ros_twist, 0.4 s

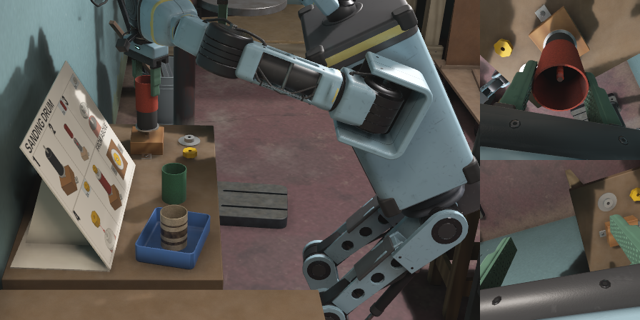R 401 -161 284, 0 0 -100, 0 100 0, 110. L 576 5 163, -1 -1 -100, 72 -70 0, 53. Camera 365 1787 929, -1 -88 -47, -100 -1 4

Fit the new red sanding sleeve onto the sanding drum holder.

right_twist: {linear: {x: 0.000, y: 0.000, z: 0.000}, angular: {x: 0.00, y: 0.00, z: 0.00}}
right_gripper: {position: 0.110}
left_twist: {linear: {x: -0.001, y: 0.002, z: -0.098}, angular: {x: 0.00, y: 0.00, z: 0.00}}
left_gripper: {position: 0.049}
